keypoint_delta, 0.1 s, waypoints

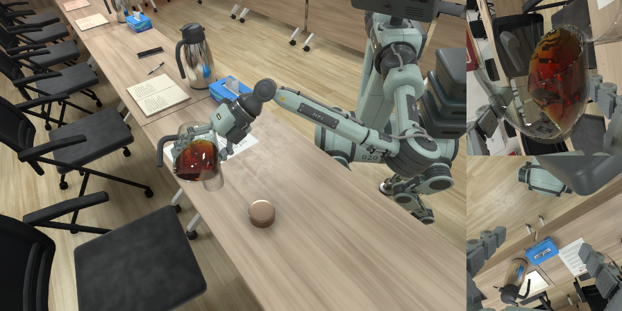R 233 227 1026, 0 100 0, -21 0 -98, 116. L -159 485 487, -77 60 -20, 53 78 32, 108. Camera 697, -8 70 71, 99 12 0

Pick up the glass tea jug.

R500500501 L501498506493491483504501500
